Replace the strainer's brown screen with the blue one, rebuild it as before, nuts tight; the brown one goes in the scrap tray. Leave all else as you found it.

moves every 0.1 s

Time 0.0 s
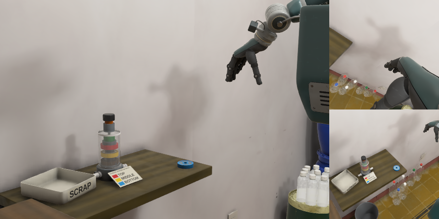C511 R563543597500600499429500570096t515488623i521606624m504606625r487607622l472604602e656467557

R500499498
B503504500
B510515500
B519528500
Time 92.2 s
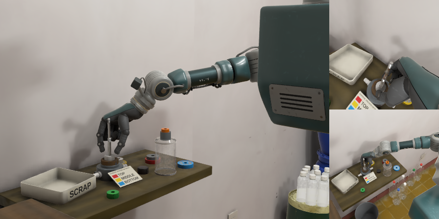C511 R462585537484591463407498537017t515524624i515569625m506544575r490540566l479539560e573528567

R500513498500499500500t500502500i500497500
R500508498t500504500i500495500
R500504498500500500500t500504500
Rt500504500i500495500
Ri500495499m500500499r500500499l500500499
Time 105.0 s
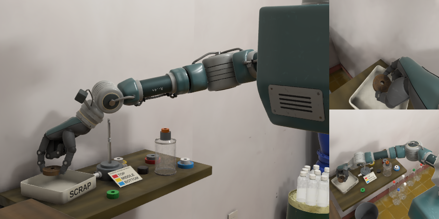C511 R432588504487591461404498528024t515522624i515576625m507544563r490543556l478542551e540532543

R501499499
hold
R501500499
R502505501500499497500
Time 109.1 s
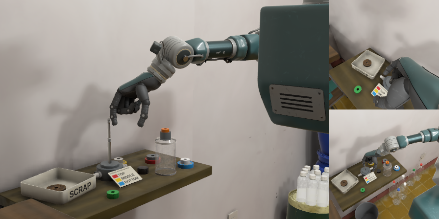C511 R479561521489591461405502532037t515511624i515583625m507543574r490540566l478539559e579515571

R549500529500502500500
R546500533500503500500
R543500536
R539501540500502500500
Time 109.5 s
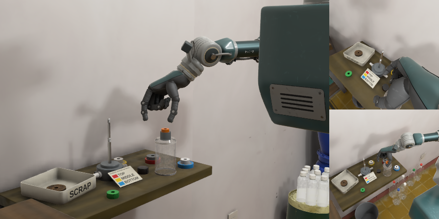C511 R498561536487591462407501536037t515511624i515583625m507543574r490540566l478539559e603515574

R536503542500503500500
R534510543500503501500
R531519541501503501500e541501492
R526532534501503501500
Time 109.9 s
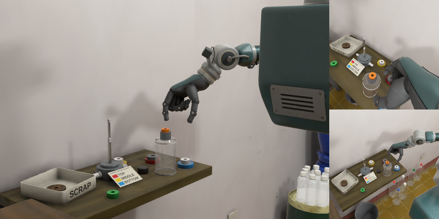C511 R511566554483591463408500540037t515511624i515583625m507543574r490540566l478539559e622515572

R520542525501503500500
R514549516501503500500
R508549508501503500500
R504539502
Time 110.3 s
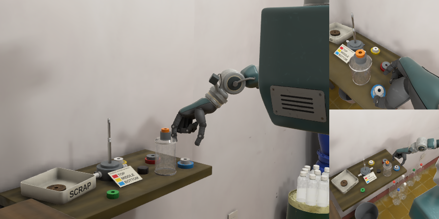C511 R516586561482591464410499544037t515511624i515583625m507543574r490540566l478539559e627520570

R501526499500501501500
R500513498
hold
hold
hold
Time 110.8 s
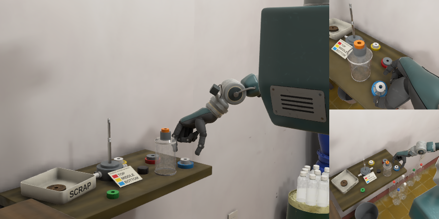C511 R516591561481591464410498544037t515511624i515583625m507543574r490540566l478539559e627523569

hold
hold
R499499498
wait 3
R499506499
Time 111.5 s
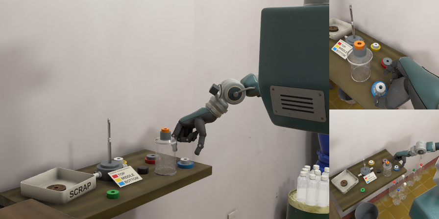C511 R516591561481591464410498544037t515511624i515583625m507543574r490540566l478539559e626523570

R499513499
R500518498
R500518499
R500515498
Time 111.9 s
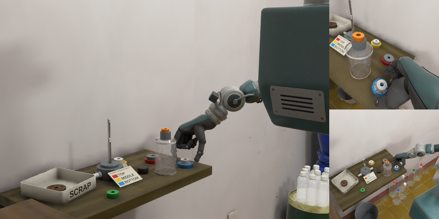C511 R515597561481591464410499544037t515511624i515583625m507543574r490540566l478539559e625526570

R500511498t500503500i500497500
R500505499501501500500t500509500i500491500
R500502499t500502500i500498500
R500500498t500509500i500491500m500500499r500500499l501500499
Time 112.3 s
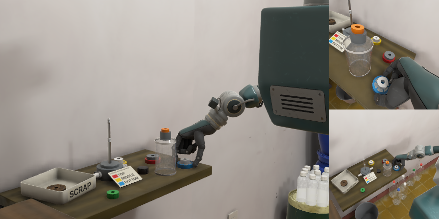C511 R515600561480591464411498545030t515516624i515577625m507543574r490540566l478539559e624527569

Rt500502500i500496500m499500500l501500500
Rt500512499i501487498m500500498r500500498l500500499
Rt501520497i502480496m500500497r500500497l500500497
Rt501522496i502478495
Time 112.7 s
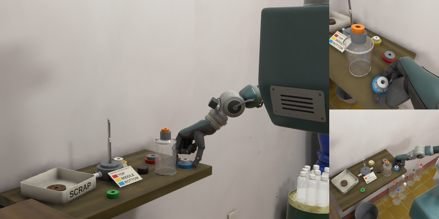C511 R515600561480591464411498545027t515517624i515575625m506543572r490540564l479539558e624528569

Rt502524495i503477495m500500497r500500497
R500498499m500500497r500500497l501501498
R500490498m500500497l501501498
R500478498i502477494m500500497r500500497l500501498e504486501
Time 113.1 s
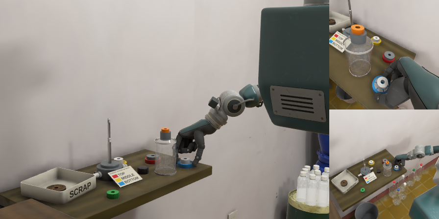C511 R515599561481591464411498545026t515518624i516575625m506543568r490540561l479540555e625527569

R499462498e507481501
R498450498m500500497r500501497l500500498
R495444496
R489443494m500501497l500501498
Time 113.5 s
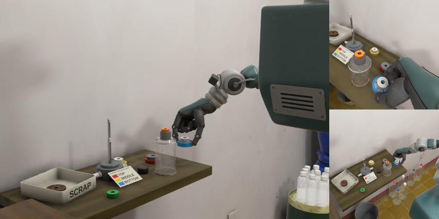C511 R515581561480592465411498545027t515518624i515575625m506543565r490541558l479541552e627519570

R479446490
R470452485499499500500r499501499
R461461481500498500500
R455471479500497500500e453489508
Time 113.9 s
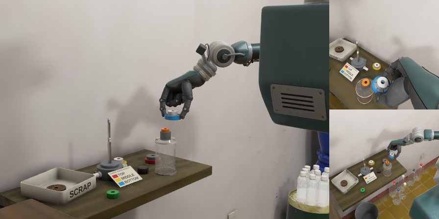C511 R504561556481591464410498544027t515518624i515575625m506544563r490542556l478542551e618515573

R450480476500497500500
R448487475500497500500
R448492475
R447491476501498501500
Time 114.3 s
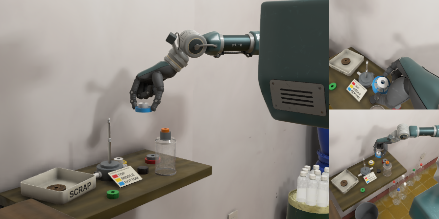C511 R483555546483591463408499540027t515518624i515575625m506544563r490542556l478542551e595512574

R449492476501498501500e447496492
R453495477500498500500e450497489
R466502483500498500500e464502490
R480508490e481503494
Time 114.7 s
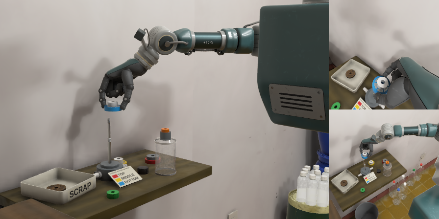C511 R464553537485591462407499537027t515518624i515575625m506544563r490542556l478542551e575511570

R493509495e492505497
Re497502499
hold
hold
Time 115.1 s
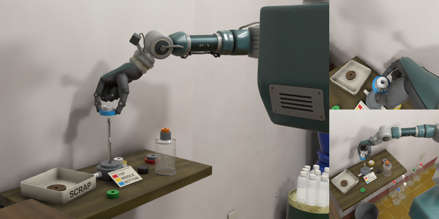C511 R462556536484591463407499536027t515518624i515575625m506544563r490542556l478542551e573512569

hold
R500502499
R501505499
R502506499
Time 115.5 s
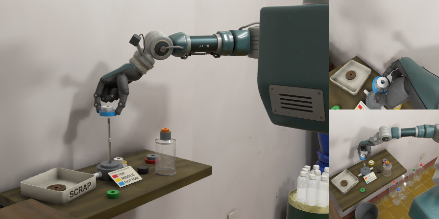C511 R462556536484591463407499536027t515518624i515575625m506544563r490542556l478542551e573512569

R501506498
R500506498
R500506498
R501505498
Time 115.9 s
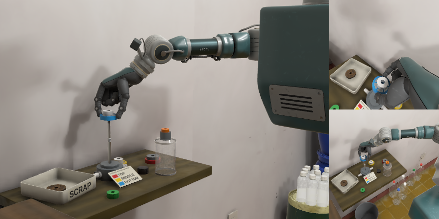C511 R462559536484591462407499537027t515518624i515575625m506544563r490542556l478542551e573514569

R501504498
hold
hold
hold
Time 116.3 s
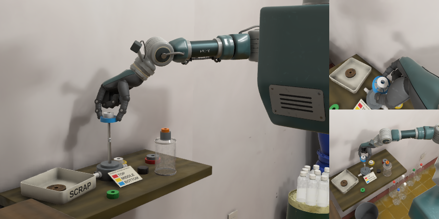C511 R462560536484591463407499537027t515518624i515575625m506544563r490542556l478542551e573514569

R500504498
R500510498
R500518499
R500523499
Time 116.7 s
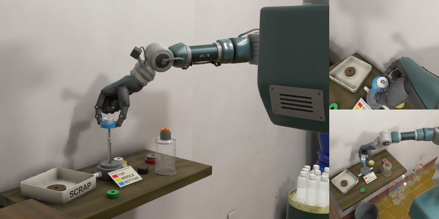C511 R462564536484591462407499537027t515518624i515575625m506544563r490542556l478542551e573516569

R500529499
R500533498
R500535499
R500534499
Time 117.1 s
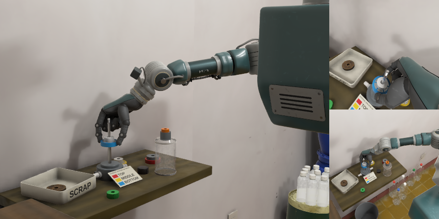C511 R462579536484591462407499537027t515518624i515575625m506544563r490542556l478542551e573523568

R501531499
R501526499
R501519498
R500513498501499500500t502518496i502483496r500501499
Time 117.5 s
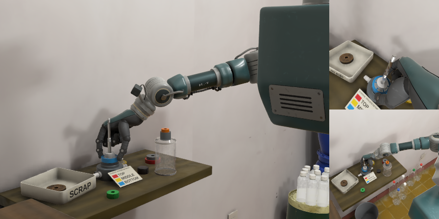C511 R462589537484591462407499537027t515518624i515575625m506544563r490542556l478542551e572529567

R500507498t501506499i501494499r500501500
R500503498500500500500t500499500i500501500r500499500
Rt500499500i500501500r500499500
Rt500498500i500501500
Rt500498500i500502500
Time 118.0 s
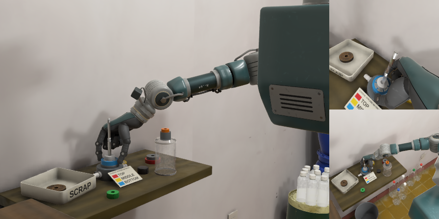C511 R462590536484591462407499536031t515515624i515577625m506544563r490541556l478542551e572530566

Rt500495500i500505500m500500502r500500501l500499501
Rt500496500m500499506r500499504l500500503
Rt500498500i500503500m500498507l500499503
R500495499m500499507r500499507l501497504
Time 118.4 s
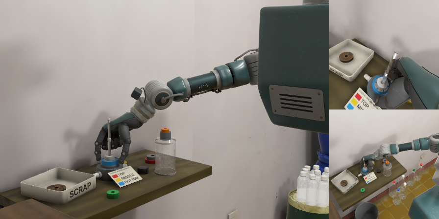C511 R462590536484591462407499536036t515512624i515582625m506543569r490540560l478541554e572530566

R500486499m500500505l501498504
R500474499t500499500i500501500m500501504r500500504
R500462498r500500502
R500454499r500500502l500500502
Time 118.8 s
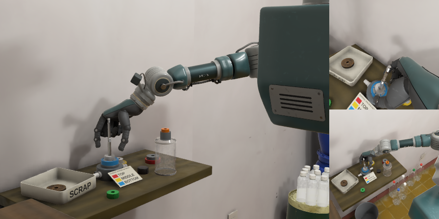C511 R462578536484591462407498536037t515511624i515582625m506543574r490540565l479539558e573525568

R500449500
R501458506500503500500
R503476515500508500500
R504500523500512500500
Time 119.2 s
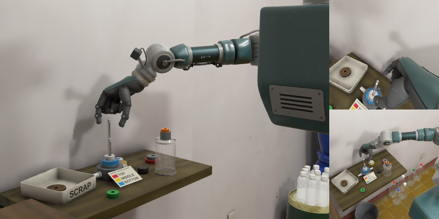C511 R463565541481591464410498543037t515511624i515583625m506544574r490540566l478539559e575517569

R505520529500514500500
R506535530500516500500
R506539529501517500500
R505537525501516500500
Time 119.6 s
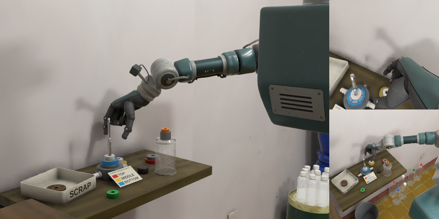C511 R464578554474591469422499562037t515511624i515583625m506544574r490540566l478539559e578523570

R504534521501513500500
R503529516500510500500
R502523510500507500500
R501514504
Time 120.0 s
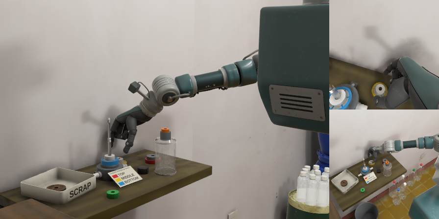C511 R465589561470591472431499572037t515511624i515583625m506544574r490540566l478539559e579530569

hold
R500501499
hold
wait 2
R501506498
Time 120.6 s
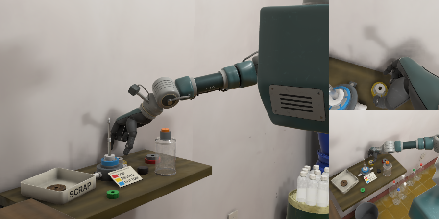C511 R465590561470591473431499572037t515511624i515583625m506544574r490540566l478539559e579531568

R501514498
R501519498
R500518499
R500515498
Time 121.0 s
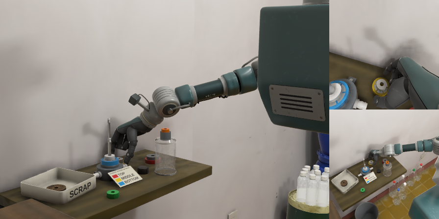C511 R465598561470591473431499572037t515511624i515583625m506544574r490540566l478539559e578534567

R500511499t500503500i500497500
R500506498t500509500i500492500
R501503499t500502500i500498500
Rt500509499i500491499m500500499r500500498l501500499
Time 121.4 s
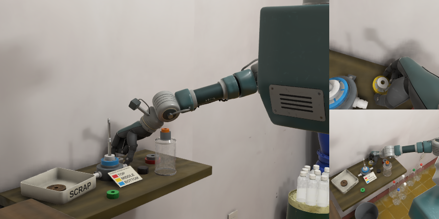C511 R465600561470591473431499572030t515515624i515578625m506544574r490540566l478539559e578536566

R500500499t500503500i500496500m500500501r500501500l501500501
Ri500495500
Rt500506499i501494499m500500499r500501500l500501500
Rt501515497i502485497m500500497r500500497l500500498
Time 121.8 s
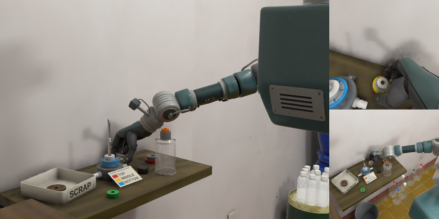C511 R465600561470591473431499572028t515517624i515575625m506544574r490541566l479539559e578536566

Rt502523495i503478495
R500498499i502479495m500500497r500500497l501500497
R500490498t502524495i502477495m500500497r500500497
R500479496m500500497l501501497e501487504
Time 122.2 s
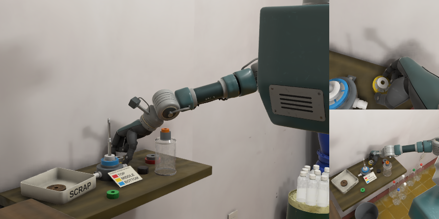C511 R465598561470591473431499572026t515518624i515574625m506544570r490541562l479539556e578536567

R499465491501498500500i502478495m500500497r500500497
R498455487501496500500m500500497l500500498
R497449483500494500500m500500497r500501497l500500498
R497447483499494500500
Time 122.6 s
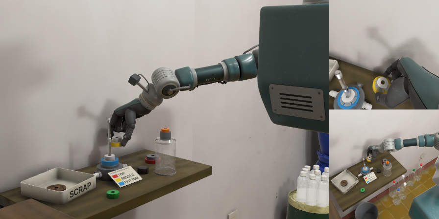C511 R465580556471591471426498568026t515518624i515575625m506544566r490541559l479540553e578527569

R497446483500494500500m500500497r500501497l500501498
R497446482500494500500
R497446481500494500500
R497446482500494500500m500501499r499501499l500501499
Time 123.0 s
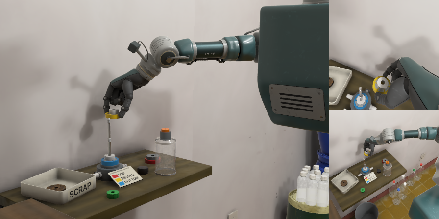C511 R464558549474591469421498561026t515518624i515575625m507544564r490542557l479541552e578515570

R497447482500494500500
R497447482500494500500
R497449479500492500500
R496457478500490500500
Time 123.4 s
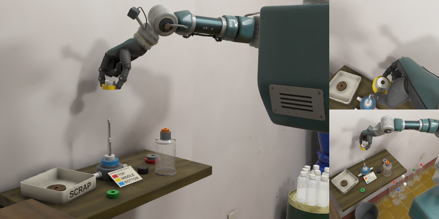C511 R463537541477591467415498553026t515518624i515575625m506545563r490542556l478542551e575505570

R496490481500489500500
R498525486500488499500
R499547492499490499500
R499548497499493500500e502522501
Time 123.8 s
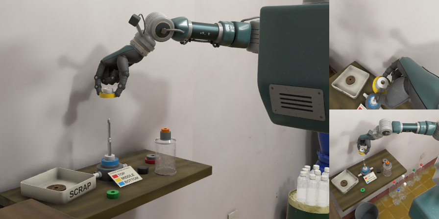C511 R462546537483591463408499539026t515518624i515575625m506545563r490542556l478542551e573509569

R500539499500496500500e501518500
R501525498
R501513498500499500500
hold
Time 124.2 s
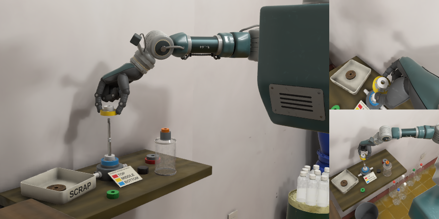C511 R462556537484591463407499537026t515518624i515575625m506545563r490542556l478542551e573514569

R500500499
hold
Rt501523495i503477494
R500502498
R499504497
R499506497
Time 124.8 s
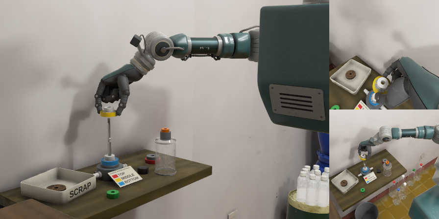C511 R462557536484591463407499537026t515518624i515574625m506545563r490542556l478542551e573515569

R500505497
R500506498
R500506498
R500505499
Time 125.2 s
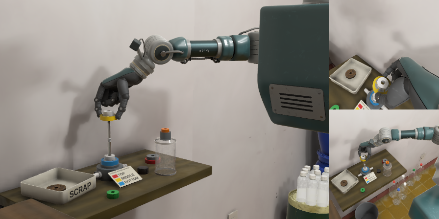C511 R462559536484591463407499537026t515518624i515574625m506545563r490542556l478542551e573516569

hold
R501501499
hold
R500500498
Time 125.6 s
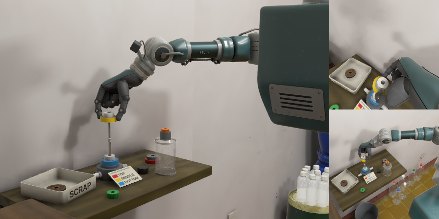C511 R462560536484591463407499537026t515518624i515574625m506545563r490542556l478542551e573516569

R500501498
R500505498
R500511498
R500519498
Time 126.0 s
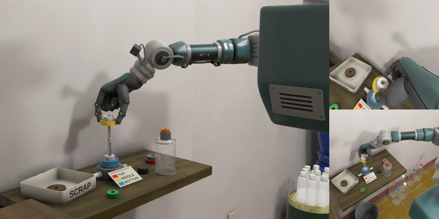C511 R462563536484591463407499537026t515518624i515574625m506545563r490542556l478542551e573518569

R500526498
R500531499
R500534499
R501533499501500501500
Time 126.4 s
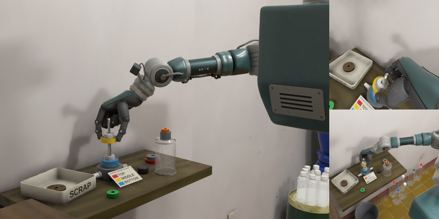C511 R462576536484591462407499537026t515518624i515574625m506545563r490542556l478542551e573524568

R501528498
R500520499
R500513499t501516497i502484497
R500506499t500505499i500495499
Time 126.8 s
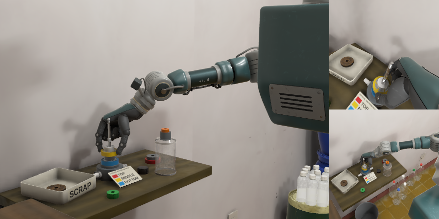C511 R462584536483591463407498537027t515518624i515574625m506545563r490542556l478542551e573529567

R500503498t500499500i500501500
Rt500499500i500501500
Rt500498500i500502500
Rt500498500i500502500
Rt500495500i500505500m500499502r500499502l500499501
